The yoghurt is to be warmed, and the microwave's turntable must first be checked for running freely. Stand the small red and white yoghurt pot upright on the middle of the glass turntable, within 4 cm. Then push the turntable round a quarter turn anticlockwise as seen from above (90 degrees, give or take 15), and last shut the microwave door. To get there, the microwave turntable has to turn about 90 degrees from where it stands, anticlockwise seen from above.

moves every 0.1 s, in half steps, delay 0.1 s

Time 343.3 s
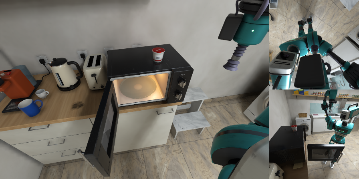C542 R548536309500600500559500581040e610526313

hold
R496504514493504504500
R489510534483510510500e500524548
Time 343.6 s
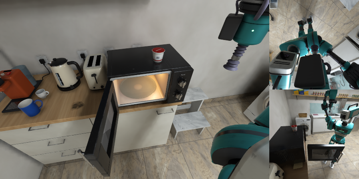C542 R548536309499600500559501580040e610526313

R482518559475514518500e503540569
R477524579466520526500
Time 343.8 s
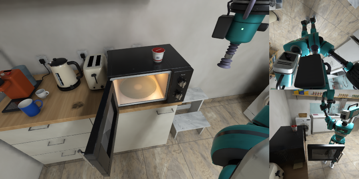C542 R547538314494599492563510577040e610528318

R475526588462524533500
R473530596463528540500
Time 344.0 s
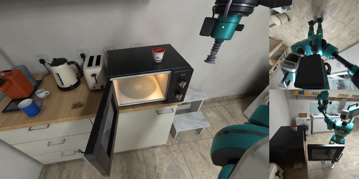C542 R544541324482596479567528569040e611534326

R473532601464528542500
R475532601468528543500
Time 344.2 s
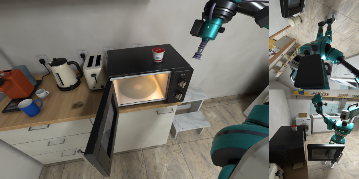C542 R541544335464588468568548556040e613542333

R477530602472530544500
R480530600475530547500
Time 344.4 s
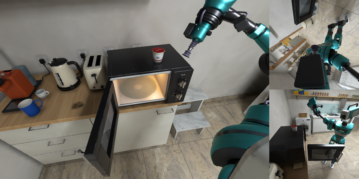C542 R538548346446576463563565542040e615552340

R482534601479532550500
R486534600485534550500
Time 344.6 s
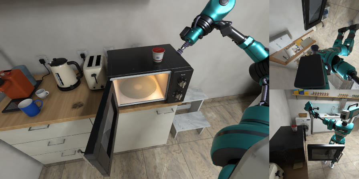C542 R536551357429561464554580528040e617563345

R492534601489536549500
R496534600493536550500
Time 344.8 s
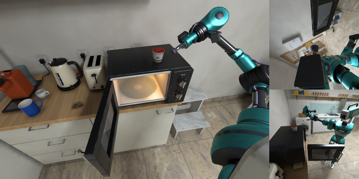C542 R535555369415544471540590517040e617577349

R507538597500540546500
R527542594506546539500
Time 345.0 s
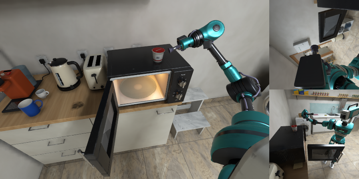C542 R535559380405526483524596510040e613594352

R553544582512550526500
R575546567516554508500
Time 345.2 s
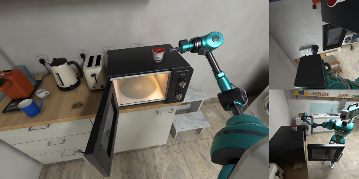C542 R539564390401513502513599510040e608609351

R568546557515556498500
R541546550514552493500
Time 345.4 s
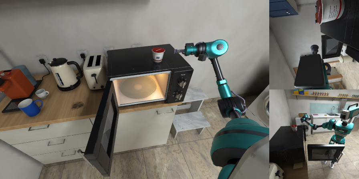C542 R548569397403510524513598513040e609618348

R515538539512544493500
R495530528510532494500
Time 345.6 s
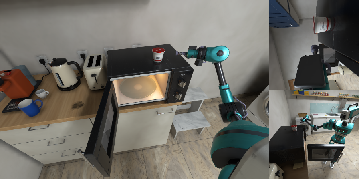C542 R551574403410510542518597515040e610623344

R488518515505518495500
R492508506502508499500
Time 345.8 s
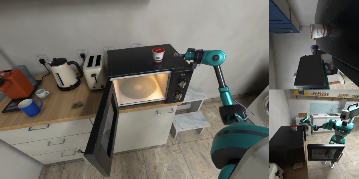C542 R550577405415510552522596516040e611625342

hold
hold
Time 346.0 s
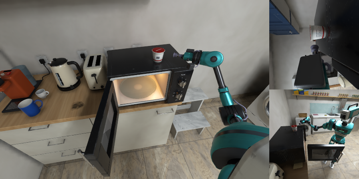C542 R550577406416510554522596517040e611626342

R498500501498500499460
R485504509
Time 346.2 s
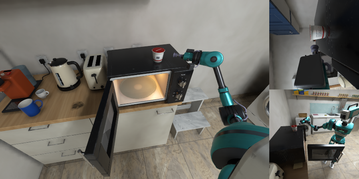C542 R550577406416510554522596516040e611626342

R473508518
R464510526
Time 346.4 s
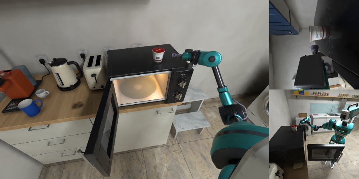C542 R547578407416511554522596516000e611625342

R459510529
R462508527
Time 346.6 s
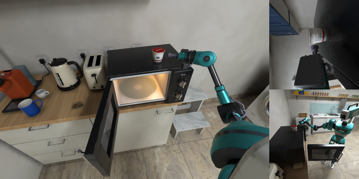C542 R543579410416511554523596516000e610624344

R467504522
R477502517500502500500
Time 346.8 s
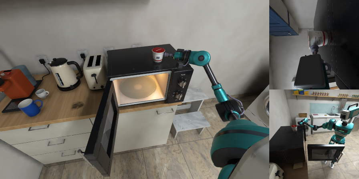C542 R539580413416511554523596516000e608622346

R485502510
R493500504
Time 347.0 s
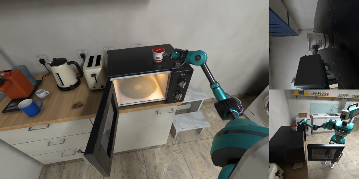C542 R537580415417511554523596516000e607621347

R498498501
R501486498
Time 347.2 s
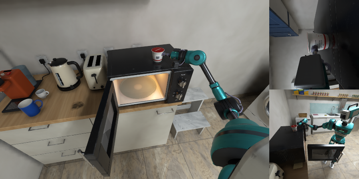C542 R536580415417511554523596516000e607620348

R505470495
R513458491
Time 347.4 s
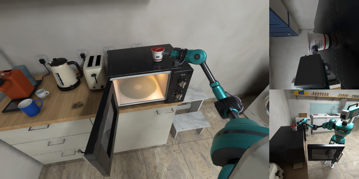C542 R536578415417511554523596515000e607619348

R520460487
R515476490
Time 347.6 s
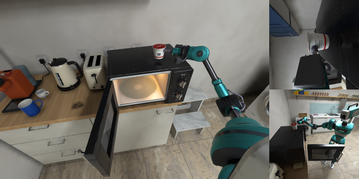C542 R538573414417511554523596515000e608616349

R505492497
hold
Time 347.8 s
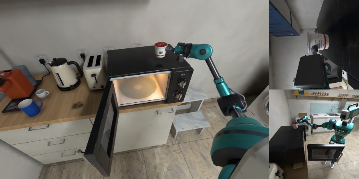C542 R539571413417511554523596516000e609615349

hold
R504494478500492500500
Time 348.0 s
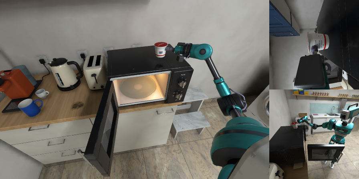C542 R539571413417511554523596516000e609615349

R508490453502486501500
R512492433502480501500
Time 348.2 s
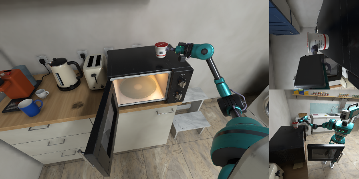C542 R540570409415511551522596517000e609616349

R511496418500476500500
R510510407501478498500
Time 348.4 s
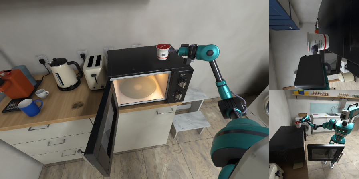C542 R541570401411510544520596519000e610618347

R509526403501480498500
R505548410500484500500
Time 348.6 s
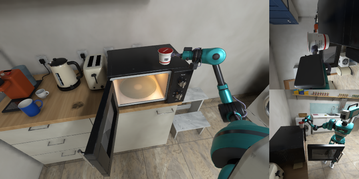C542 R542571391408511537520596521000e610623344

R500566421
R494582438498500499500
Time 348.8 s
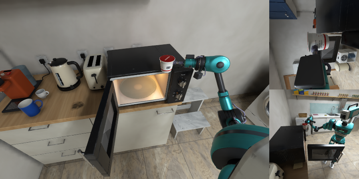C542 R543578381406510533518596522000e610630339

R488592451498506499500
R483596464500510500500e482574412
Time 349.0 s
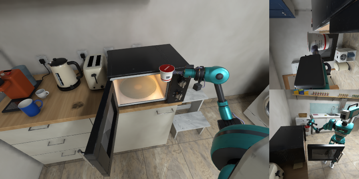C542 R542587375407511534519596521000e610639332

R478598474500514500500e476568409
R466596487500520500500e475556413
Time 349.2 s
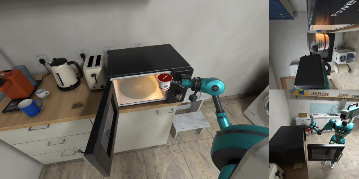C542 R540598371408510538519596520000e608647322

R457592499501524498500e468544425
R445582514499528498500e453536444
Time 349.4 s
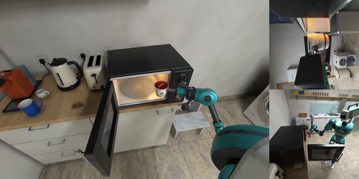C542 R536609370412510546521596518000e605654312

R434570530498530499500e435530464
R430558546500530500500e418526482
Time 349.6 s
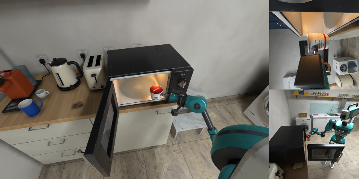C542 R529618373418511556523596516000e600658305

R427546557500532500500e404520495
R432536569500532500500e397510506
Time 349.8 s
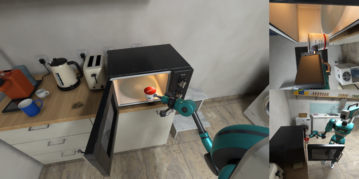C542 R521624378425511565525596513000e591661303

R438526579500530500500e398500517
R450518588500526500500e409488532
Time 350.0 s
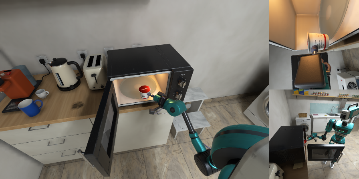C542 R513627386433510574526596510000e579662303

R462508596500524500500
R472502598498522499500
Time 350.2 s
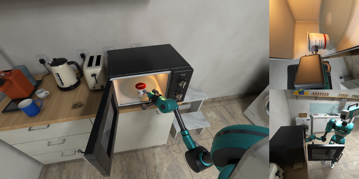C542 R508629396441510580527596508000e569661306

R481500596498518499500
R488508584500514500500
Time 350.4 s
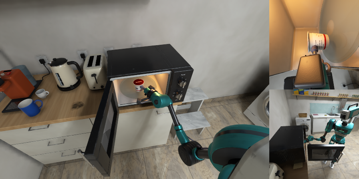C542 R505630407447511584528596505000e562658312

R491518566499512502500
R495522542
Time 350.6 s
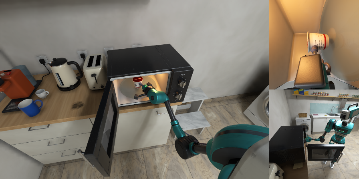C542 R504631415451511587528596504000e558655318

R501522521500504500500
R504514509500502500500
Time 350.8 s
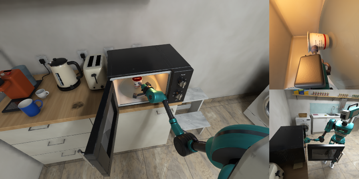C542 R503634419453511588528596503000e557653320

hold
hold
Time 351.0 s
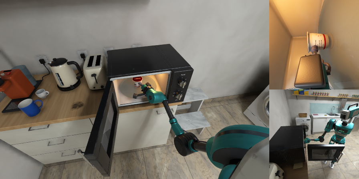C542 R503635419453510588527596504000e558653321

hold
R499502502498500499530
hold
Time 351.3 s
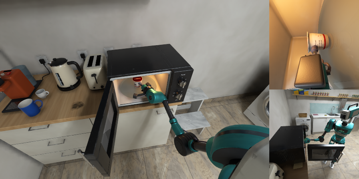C542 R503635419453510588527596504000e558653321

hold
hold
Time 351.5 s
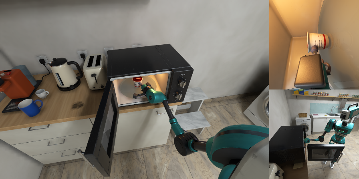C542 R503635419453510588527596503000e558653321

hold
hold
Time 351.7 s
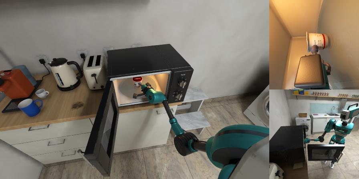C542 R503635420453511588528596503040e558653321

R504498493
R509496482501500498500
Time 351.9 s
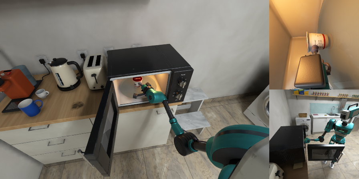C542 R503635419453511588528596503040e558653321

R511494468503496497500
R506496454504490491500e521518475
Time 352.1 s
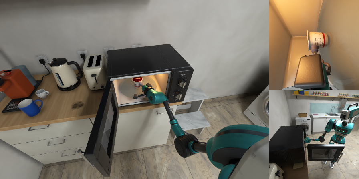C542 R504634417453511588528596504040e558654319

R490500458508484486500
R469504475511480482500
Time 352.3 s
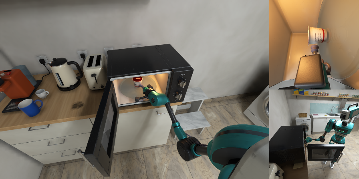C542 R504634411449511585532594507040e561656316

R455508490508478477500
R449510497501476473500
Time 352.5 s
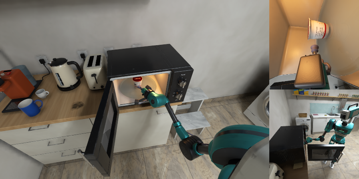C542 R500635409443512582539591514040e564656318

R450506501496478470500
R453504504492482469500
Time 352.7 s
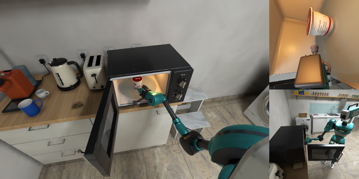C542 R495636409438519576547587517040e566654322

R455504505487484470500
R455504505485484471500
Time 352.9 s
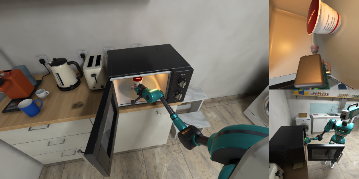C542 R489636410436529571556581517040e564650328

R455504505487482472500
R458508503487482470500
